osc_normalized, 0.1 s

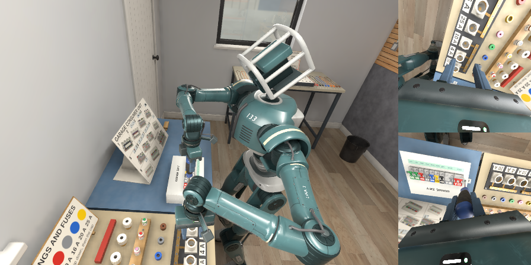R 366 116 234, 0 0 -100, -19 98 0, 29. L 393 377 196, 2 0 -100, 100 -1 2, 42. Base. Camera 473 729 847, -17 -80 -58, -98 17 6

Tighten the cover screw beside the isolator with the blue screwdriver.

[0.005, -0.001, -0.010, 0.001, 0.001, 0.320, 1.00, 0.000, 0.000, 0.000, 0.000, 0.000, 0.000, 0.24, 0.000, 0.000, 0.000]
